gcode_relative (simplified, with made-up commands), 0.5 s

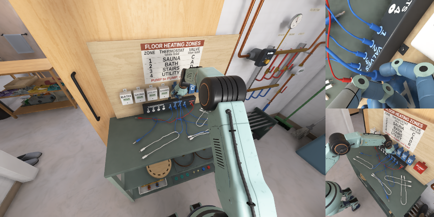R 700 -128 178, 42 1 -91, 91 1 42, 19, tips 0 28 100, 13 1 133, -13 0 133. Base. Camera 52 186 685, 72 -21 -66, -29 -96 0

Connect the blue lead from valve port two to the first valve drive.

G91 G1 X6.4 Y-0.3 Z-0.9 A0.0 B0.0 C0.0 S4.7
